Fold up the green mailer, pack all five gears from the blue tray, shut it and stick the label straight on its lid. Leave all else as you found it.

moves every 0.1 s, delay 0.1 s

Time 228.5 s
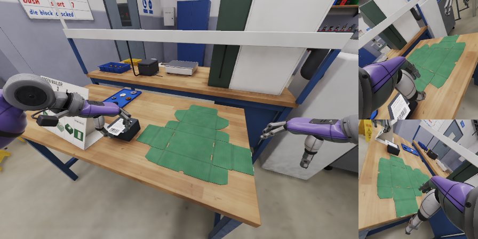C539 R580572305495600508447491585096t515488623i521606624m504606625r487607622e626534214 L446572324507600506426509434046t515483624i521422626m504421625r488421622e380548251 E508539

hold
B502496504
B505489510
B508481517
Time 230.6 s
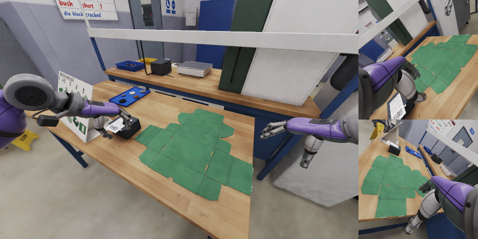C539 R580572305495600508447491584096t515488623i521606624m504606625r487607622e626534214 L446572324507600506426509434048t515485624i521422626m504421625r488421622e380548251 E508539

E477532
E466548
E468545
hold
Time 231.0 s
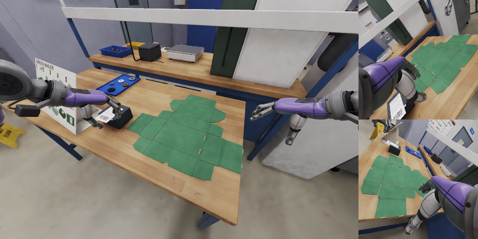C547 R571569315495600507439491578096t515488623i521606624m504606625r487607622e626530229 L436569320506600506433509426048t515485624i521422626m504421625r488421622e378544240 E502547

hold
hold
hold
hold
hold
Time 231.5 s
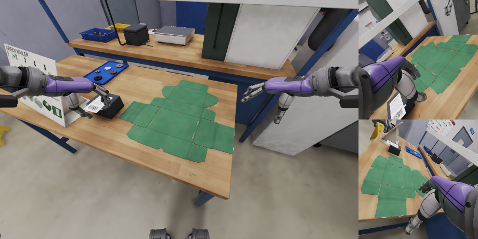C550 R568568318494600507436491576096t515488623i521606624m504606625r487607622e626529234 L433568318506600507436509424048t515485624i521422626m504421625r488421622e377543237 E500550

hold
Lt500501500i500498500m500501500
Lt500507501i499492501m500511495r500506498
Lt500516501i497483501m501528478r501523488
Lt500521499i495477498m502532460r502534468
Lt500520498i495483497m501520463r502530456
Li497490497m501506474r502514461
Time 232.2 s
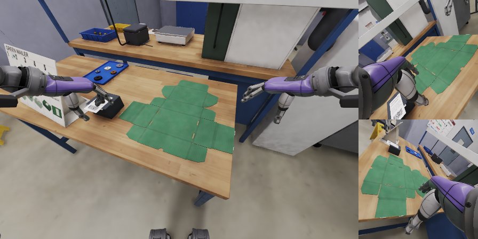C550 R568568318494600507436491576096t515488623i521606624m504606625r487607622e626529234 L433568318506600507436509424061t515503625i517400625m505454593r489453597e377543237 E500550

hold
Lm500500494r500500492
Lr500499497
Rm500499500
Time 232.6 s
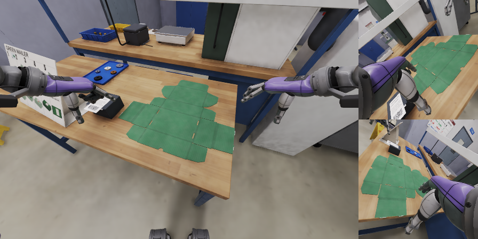C550 R568568318494600507436491576096t515488623i521606624m504606625r487607622e626529234 L433568318506600507436509424072t515512623i515394623m506456574r490460567e377543237 E500550

Ri498500500m500485500r500492501
Ri496500500m500453485r500462496
Ri495500500m501446465r502438471
Rm502461454r502448450
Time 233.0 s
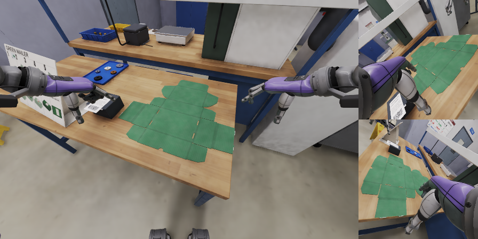C550 R568568318494600507436491576076t515488623i517605624m505552599r488551604e626529234 L433568318506600507436509424072t515512623i515394623m506456574r490459566e377543237 E500550

Ri498500500m502484466r503475455
Rm501495484r501496475
hold
Rr500501496
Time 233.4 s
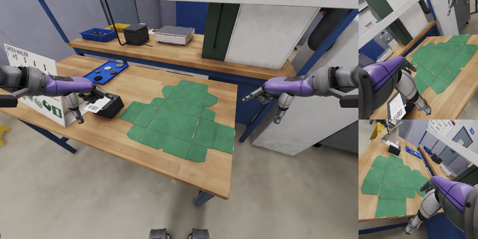C550 R568568318494600507436491576072t515488623i515606624m506543575r490540568e626529234 L433568318506600507436509424072t515512623i515394623m506456574r490459566e377543237 E500550

R497503504500499500500t500505501i500495501 L502503508t500490501i500511502
R490510511500497500500t500510502i500490502 L508510525t500485501i500517500
R483517518500495501500t500512501i500489501 L514515540501499499500t500486499i500516496
R482520521501495501500t500511499i500487495 L517517545t500489493i500512488
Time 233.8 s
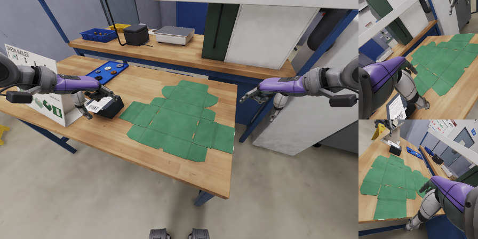C550 R563573323493600507432490573054t515499625i515593625m506543575r490540566e624534240 L437572330507600507436510423047t515496623i515413622m506456574r490459566e383552247 E500550

R482519520501495501500t500510494i500489491 L517517544t501488485i501510484
R482517518501495500500t499511487i500488484 L516517543t501490485i500504492
R482518519501495500500t501511484i500496492 L516517544502499500500t500495491i500503494
R482518520501495501500t500504491i500497493 L516517545t499498499i500502500
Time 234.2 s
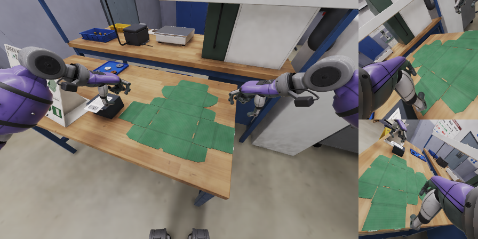C550 R556580331492599507427489568033t516514610i515580611m506543575r490540566e620542251 L444579348507599507437510423031t516485608i516421609m506456574r490459566e395560263 E500550

R482518520501495501500t500502497i500499499 L516517544t500496500i501505499m501500498r500500498
R482518520501495501500t500505500i501494499m500500498r500500498 L516517545502499499500t500499499i500500499m501500500r500501500
R483518519501495500500t500501500i500499501m500500499r500500499 L515517544m500500501
R483520519501495500500t500505499i500496499m500500498r500500499 L515518544r500500501
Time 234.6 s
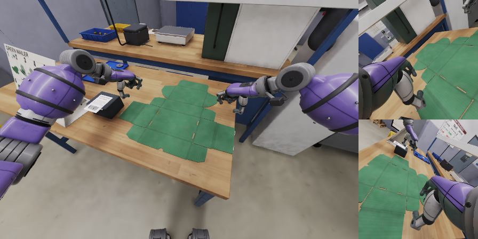C550 R548588340491599507422488562028t516517609i516577610m506543574r490540565e613549260 L451586367508599508437512423029t516484608i516422608m506456574r490460566e408561276 E500550

R485521519501495501500t500508498i501492498m500500497r500500497 L516519544502499500500
R488522519501495501500t501511497i502490496m500500497 L516521542
R491524518501495501500t500496498i499504498m500500502r500500502 L516526537502499500500
R494526516501495500500i499509500 L516533529
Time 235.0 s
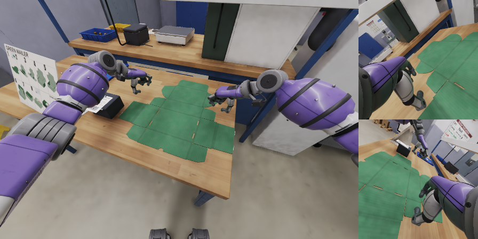C550 R543598348489599507418487556022t516521607i517573607m506543573r490540564e605555267 L458596383508599510438513423030t516484607i516422607m506456574r490460566e425558288 E500550

R497522512501496500500 L514532519502499500500
R499512506 L508519509
L500505503501499500500
R500499500t500499500
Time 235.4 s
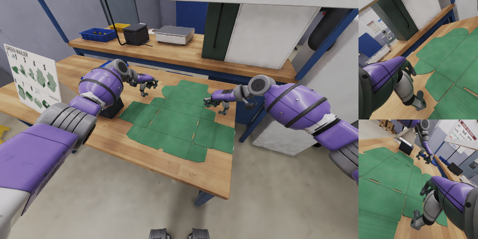C550 R543602350488599507416486553029t516516607i516578608m506543574r490540566e601558270 L461602387509599511438514423030t516484607i516422607m506456574r490460566e433556292 E500550

hold
L500501500
R500505500e501498500 L500505500500498500500
R501514500 L498514501500493500500
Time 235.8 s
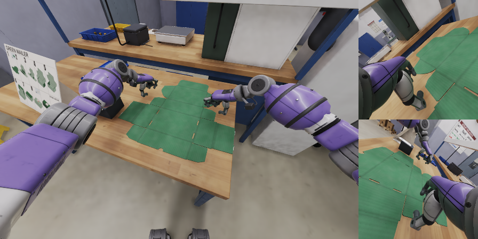C550 R543603350488599507416486553030t516516607i516578608m506543574r490540566e601558270 L461603387508599511439514422030t516484607i516422607m506456574r490460566e433557291 E500550

R502522500 L498522502500489500500
R501525500 L498525503500488500500
R501522500 L498523502500490500500
R500514500 L498515501
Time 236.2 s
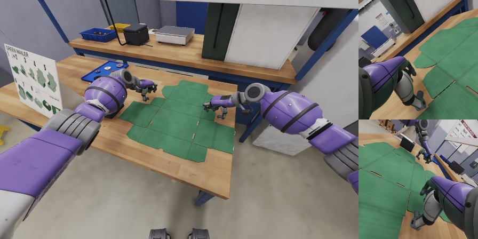C550 R544613350488599507416486553030t516516607i516578608m506543574r490540566e600561269 L460612388507599512452514413030t516484607i516422607m506456574r490460566e434561290 E500550

R500510500 L499510500
R500508500 L500507500
R500506500 L501506500
L500503500
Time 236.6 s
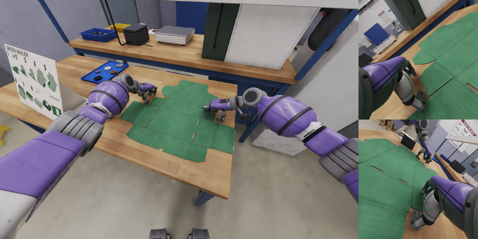C550 R543616351488599507416486553030t516516607i516578608m506543574r490540566e599563269 L460616388507599512453514413030t515484607i516422607m506456574r490460566e436562290 E500550

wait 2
R500502500 L500503500t500501500
R500503501 L500504500
R500504501 L500505500
Lt501501500
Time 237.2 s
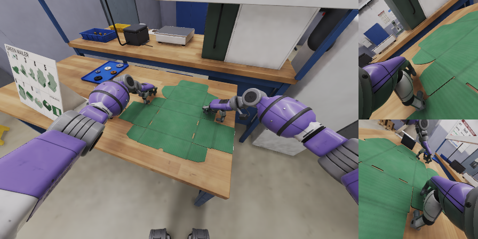C550 R544616351489599507417486553030t516516607i516578608m506543574r490540566e598563270 L460616389507599512453514413030t515484607i516422607m506456574r490460566e436561290 E500550

hold
hold
R497502498 L501503496500502500500t501501500
R494500496 L502501492500504500500t502501500
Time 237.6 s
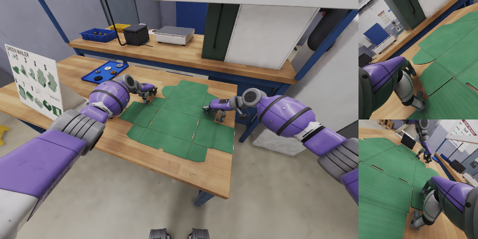C550 R543616350489599507416487553030t515516607i516578608m506543574r490540566e599563269 L460616388506599512452514413030t515484607i516422607m506456574r490460566e436562290 E500550

R494500495500499501500t500499501 L502501490500507500500
R496500496 L502501489501509499500
R498500497500498500500 L502502489500510499500
R499501498500498500500t501499500 L501502489500511500500
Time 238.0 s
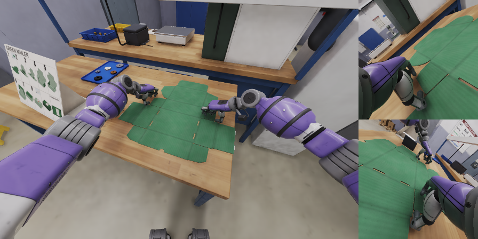C550 R541616349489599507415487551030t515515608i516578608m506543574r490540566e599563269 L461615383508599511440514421030t516484607i516422607m506456574r490460566e433564288 E500550

R499501499500497501500 L500502487500513500500
R500501499500496501500 L500502485500516499500t500502500
R501501499500496500500t501500500 L500503483500517499500
R501501500500496500500 L500503482500517500500
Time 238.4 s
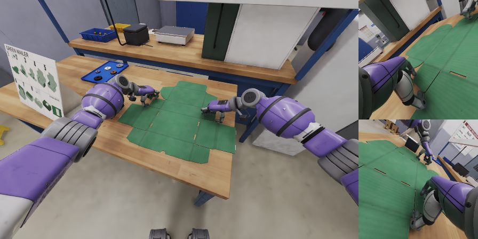C550 R542616348488599507413486547030t516516607i516578608m506543574r490540566e598563269 L461615377511599510424514436030t516484607i516422607m506456574r490460566e431564287 E500550

R501501500500496500500t501499500 L499503482499517500500
R501500500500496500500t501499500 L499503483499516500500
R501500500500496500500 L500503483500516500500t501503500
R501500500500496500500 L500503483500515499500
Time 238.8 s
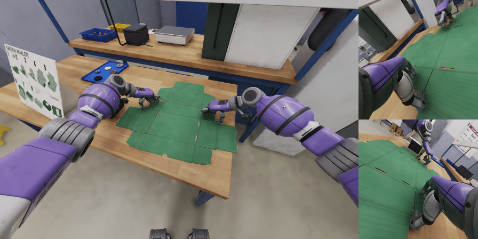C550 R542616348488599505410486542030t517516607i516578608m506543574r490540566e598563270 L461615370512599507412514455030t516484607i516422607m506456574r490460566e429564286 E500550

R500500500500496500500t500499500 L500503482499515499500
R500500500500496500500 L499504482499515500500
R500500500500495500500t499499500 L499504480500515500500
R501500500500495500500 L498504477500514500500
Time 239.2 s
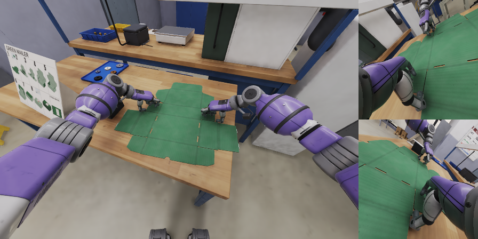C550 R542616348487599505407487535031t516515607i516578608m506543574r490540566e596563271 L461615363513599505404514475031t515485607i516422607m506456574r490460566e428564286 E500550

R500501499500494501500 L498504476499514499500
R499501499500494501500t499500500 L498504476499512499500e487506491
R499501499500493500500t500501500 L498504475499504499500
R499501499500493500500 L497504473499497500500
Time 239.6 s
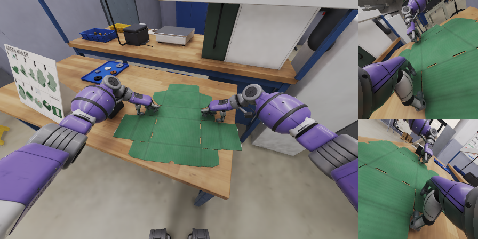C550 R542616347486599504405486528031t516515607i516578608m506543574r490540566e595563273 L461615354513599503402513486031t515485607i516422607m506456574r490460566e422567281 E500550

R499501499500494500500 L498504478499495499500
R500500501500496500500 L498503485499496499500t503501500
R502498506500498500500 L497501498
R504496512 L496499508500499499500
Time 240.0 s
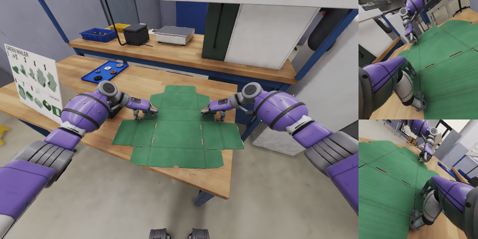C550 R542615349486599503403486521030t516516607i516578608m506543574r490540566e593563275 L459615349513599503403513481031t517485607i516422607m506456574r490460566e416571274 E500550

R503494516 L497496515
R501492516 L498493516
R501495510 L499494511t498499500
hold
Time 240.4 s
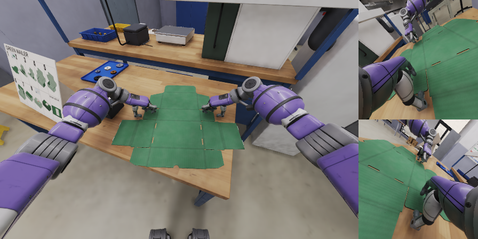C550 R543613354486599503403486522030t516516607i516578608m506543574r490540566e589561279 L459613354514599503403514480031t517485607i516422607m506456574r490460566e420568279 E500550

L500500500
hold
R500501500 L500501501
R498505500500502500500 L501506505500502500500
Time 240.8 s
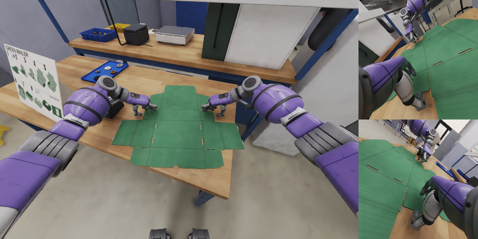C550 R543613354486599503403486522030t516516607i516578608m506543574r490540566e589561279 L459613355514599503403514480030t516484607i516422607m506456574r490460566e420568279 E500550

R496509499500503500500 L502509508500503500500
R496508499 L504507506
R495504500 L504503502500501500500
R495500500 L504501499
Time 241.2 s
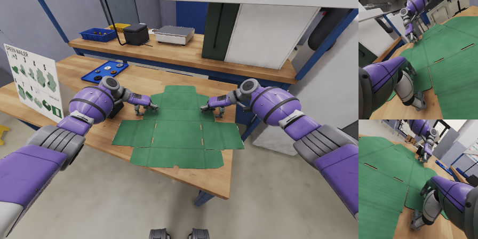C550 R541616354486599503404486524030t516516607i516578608m506543574r490540566e588562279 L460616357514599503402514483030t516484607i516422607m506456574r490460566e424566283 E500550

R496499500e501497501 L504500499
R497496500 L504497500
R497492500 L503493500t501499499
R496489500 L503489500
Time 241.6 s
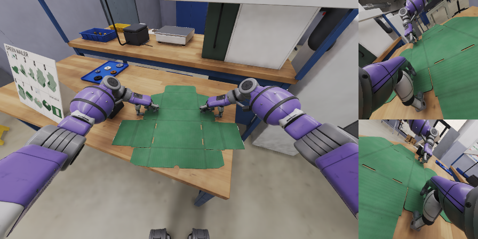C550 R541614353487599503404486524032t516514608i516578608m506543574r490540566e589561279 L461614357514599503402514484032t516486608i516422607m506456574r490460566e423566282 E500550

R496488500t500502499 L504488500
R495487500t500503498 L506488500t501498498
R493487500 L507487500t501497498
R492487501t501503498 L508486500
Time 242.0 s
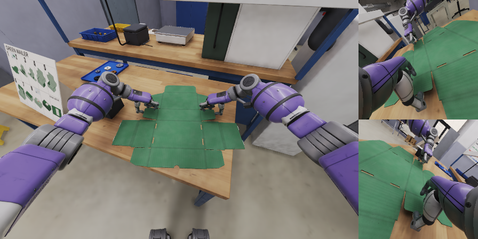C550 R540609354487599503404486524031t515514608i516578608m506543574r490540566e590559279 L462609357513599503402514483032t516486607i516422607m506456574r490460566e422565283 E500550

R490487501 L510487500
R488488500 L511488500
R487489500 L513489500t500498499
R485490501t500502499 L515490500
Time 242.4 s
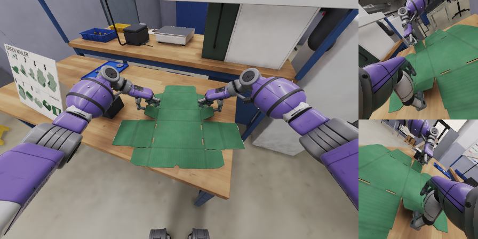C550 R536603354487599503404486524030t516516607i516578608m506543574r490540566e590558280 L466603357513599503402514483030t516484607i516422607m506456574r490460566e422565283 E500550

R484491501 L516492499
R482494500 L517495499
R481497501 L520497500
R479503501 L522502500t500501500
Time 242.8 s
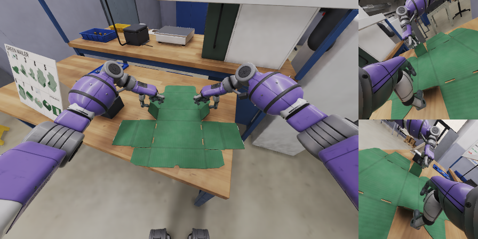C550 R530599354487599504404486524028t516518606i516578608m506543574r490540566e588557283 L472599357513599503402514483028t516482606i516422607m506456574r490460566e424564285 E500550

R477508501t500502500i500498500 L523508500t500498500i500503500
R478512501500500503500 L522513499500500497500i500502500
R481508500502500506500t501504499i501496499m500500498r500500498e494507499 L519509498501500494500t501495499i501504499m500500498r500500498
R483510499502500507500t501505499i501495498m500500497r500500497 L517510497501500492500t501495499i501505499m500500497r500500497
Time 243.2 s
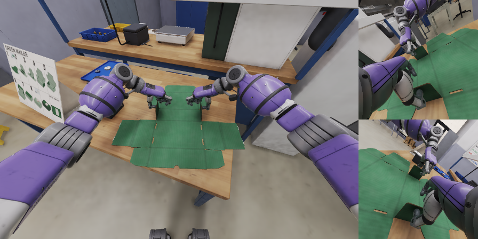C550 R520603354482598505405481524024t516520606i517575607m506543573r490541565e584559283 L482603356519598503403519484024t516480606i517425607m506456573r490460565e428567284 E500550

R486512499502500507500t501506499i501495498m500500497r500500497 L514511499501500492500t501494499i501505499m500500497r500500497
R490514500502500507500t501503500i500498500m500500497r500500497 L510514499501500493500t501497500i500502500m500500497r500500497
R494515499502500507500 L507514499502499493500t500498500i500501500r500499498
R495515499502500507500t500501501i500500501m500500499r500500499 L504515498502499493500t500499500
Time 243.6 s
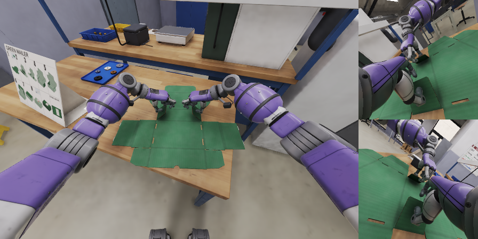C550 R516609354472596507407471523018t517524605i517572607m506543569r490541561e581564281 L486609355529596505406529484018t517475605i517429607m506456570r490459561e431572282 E500550

R497514499502500507500t500503500i500497500 L502514499501500494500t500497500i500503500
R498509500t500503500 L501510500501500496500t500497500i500504500
Rt501504499i501496499 Lt501496500i501504499
R500501500t501504499i501495499m500500499 Lt501495500i501504499m500500499
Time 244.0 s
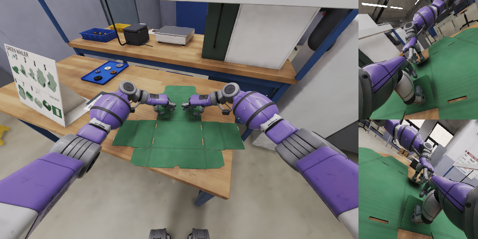C550 R515612354467594509409466523013t517528605i517568606m506543569r490541561e580568280 L486612355534594506407534484013t517472605i517433606m506456570r490459561e432574280 E500550

Rt501505499i501495499r500501499 Lt501495499i501504499
Rt500505499i500495499 Lt500495499i500504499m500500499r500500499
Rt500505499i500496499m500500499 L500500500t500495499i500505499m500500499
Rt501505499i501495499 Lt501495499i501505499
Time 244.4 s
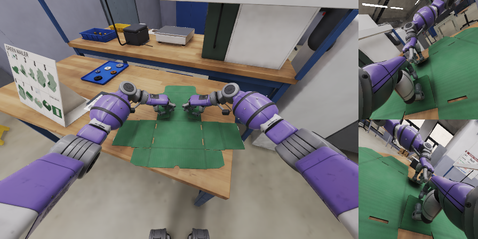C550 R515612354467594509409466523004t518534604i518563605m506543568r490542561e580568280 L487612355534594506407534484004t517466604i518438605m506456568r490459561e432574280 E500550

Rt500502500i500498500 Lt501495499i501505499m500500499r500500499
Rt500499501i500500501 Lt501494498i501505499m500500499
Rt499495503i499503503m500500507r500499505 Lt500506503i499496504m500499504r500501505
Ri499503504 Li498494505
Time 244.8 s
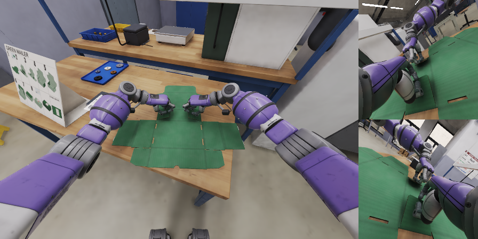C550 R515612354467594509409466523003t518534605i518561606m506543570r490541562e580568280 L487612355534594506407534484000t518461603i519442605m506456568r490459561e432574280 E500550

R500500500r500499504 Lt499507503i498493504r500501505
Lm500500502r500500502
Ri500499499
hold
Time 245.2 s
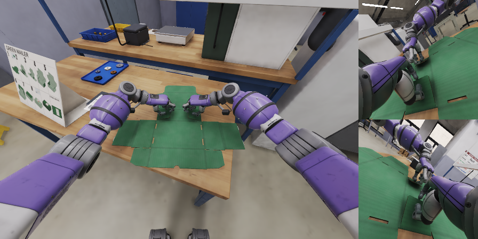C550 R515612354467594509409466523006t517532606i518563608m506543575r490540566e580568280 L486612355534594506407534484008t518468606i517435609m506455573r490460566e432574280 E500550

Rt500499501 Li500502499m500501501
hold
Lt500501500m500501501
Li500502499m500500501
hold
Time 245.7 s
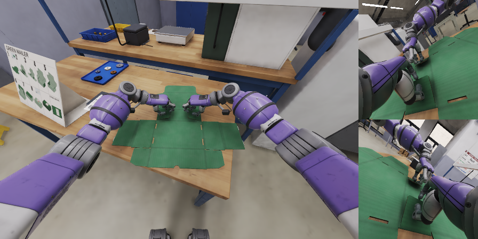C550 R515612354467594509409466523006t517532607i518563608m506543575r490540566e580568280 L486612355534594506407534484007t518469606i518437608m506457574r490460566e432574280 E500550

hold
R508480498499500499500t500493501i499505500 L492480499499500501500t499507502i499494500
R517461496499500498500t500485500i499511500 L483460497499500503500t499514501i499488500
R524455490499501497500t497484500i498514500 L476455491500501503500t498515501i498485500e471487497
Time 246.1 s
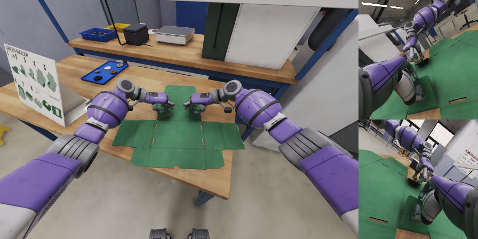C550 R518604353469595508408468523016t517524607i517568608m506543575r490540566e585565279 L483604354532595506407532484017t517476607i517431608m506456574r490460566e428572280 E500550

R527462482499500497500t499490501e534481488 L471463484499501503500t499509500
R531476472499500497500t499497500e538485479 L467476475499500503500
R533487465499500497500 L465488467499500503500
R530495458498500497500 L466495460499500504500
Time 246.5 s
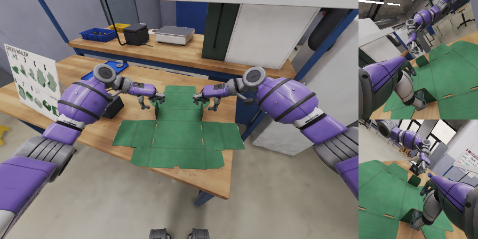C550 R533592340474596507407473524030t516515607i516578608m506543575r490540566e600558271 L468592342526596505405527484030t516484607i516421608m506456574r490460566e413570273 E500550

R525498454498499497500 L471498456499500504500
R517502451499499496500 L479502453499501503500
R511505449499499497500 L486505450498501503500
R507506447498500497500e526482464 L489506448498500503500
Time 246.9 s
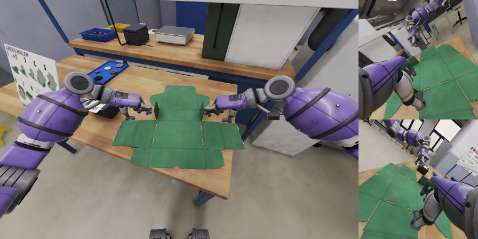C550 R539593322479597507405478524030t516515607i516578608m506543575r490540566e614554255 L460593325521598505404522484030t516484607i516421608m506456574r490460566e399571257 E500550

R506507448498500497500 L490507449499500503500
R504513452498499497500 L492513452499501503500
R503521458498499497500 L494521458498501503500
R500535473498500497500 L498536473498500503500
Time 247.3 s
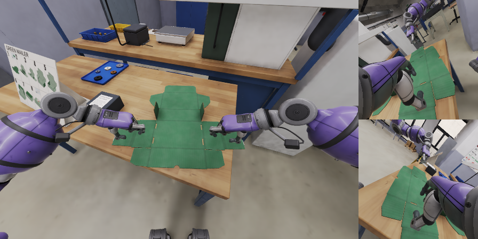C550 R541598301484599504404483524030t516515607i516578608m506543575r490540566e622547242 L456598305517599503403517484030t516484607i516421608m506456574r490460566e389569239 E500550

R497543489499500497500 L502543489499500503500
R497530499 L503530498
R499511500 L501511500
hold
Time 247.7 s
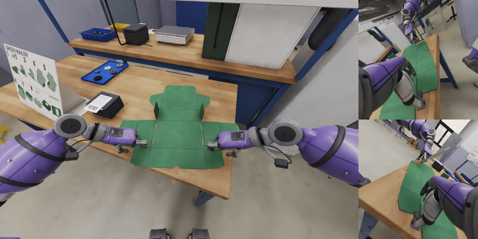C550 R541610298486599504404486524030t516515607i516578608m506543575r490540566e620551241 L456610302514599503402514483030t516484607i516421608m506456574r490460566e390572235 E500550

L500500500
R500502500 L500502501
R500509500 L501509500
R500516499 L502516498
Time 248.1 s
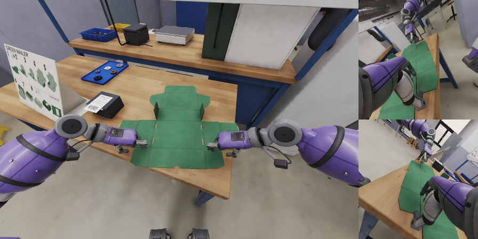C550 R541613298486599504404486524030t516515607i516578608m506543575r490540566e620551241 L457613302514599503402514483030t516484607i516421608m506456574r490460566e391572235 E500550

R500514498 L502514498
R499508499 L502508499
R497503501 L504503500
R496501501 L505501500
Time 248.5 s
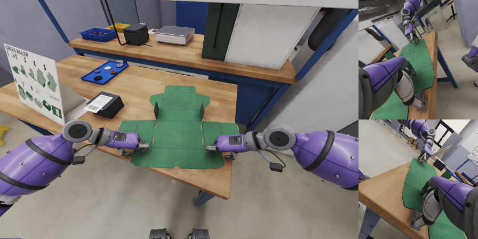C550 R540616298486599504404486524030t516515607i516578608m506543575r490540566e619553241 L458616301514599503402514483031t516485607i516421608m506456574r490460566e392574235 E500550

R495500500 L505501500
R495499500 L504500500
R497496500 L503496500
R497492500500500500500 L503492500500500500500t500499499
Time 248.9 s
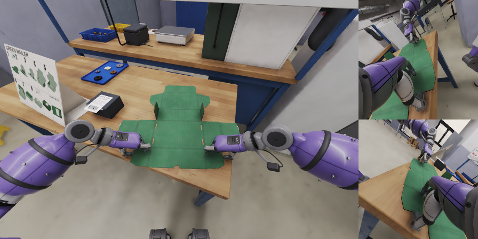C550 R539615298486599503404486524032t515514608i516578608m506543575r490540566e619554242 L459615301514599503402514484032t515486608i516421608m506456574r490460566e393574235 E500550

R497489500t501502499 L503489500
R497488500 L504489500
R495488500t501503499 L505488499t501497499
R494487500 L506487499t501497498
